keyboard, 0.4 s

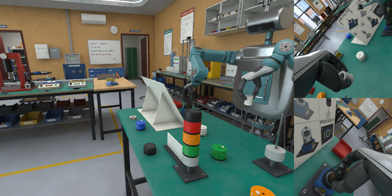R 281 282 1054, 0 100 0, -30 0 96, 49, tips 16 15 124, 23 78 125, 6 79 125. L 450 173 680, 0 100 0, 100 0 -4, 21, tips 15 -29 124, 22 -63 124, 3 -67 125. Base. Camera 398, 0 25 97, 100 2 0

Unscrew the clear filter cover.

R> f1 w1 q38 x16 thumb 0 10 -6 index 0 -8 -3 middle -1 -8 -3 L> x15
